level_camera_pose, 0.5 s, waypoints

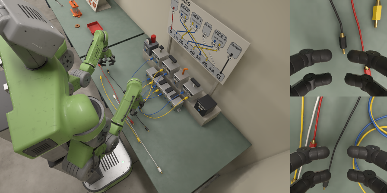R -40 968 517, 1 100 0, 61 -1 79, 21, tips 18 -19 130, 18 19 131, -18 19 131, -18 -19 131. L -269 975 914, 0 100 -1, -98 0 -21, 18, tips 18 18 131, 18 -16 130, -18 -16 130, -18 16 130. Base. Camera 1049, 2 84 54, 100 -2 0
R490742379501600500561499579021t500500500i500500500m500500500r500500500 L433744479500600499402500479018t500500500i500500500m500500500r500500500 B500500500

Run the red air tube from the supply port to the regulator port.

R481751370500600500583500556021 L414751487500600500414500449021i500498501m500498501r500502501
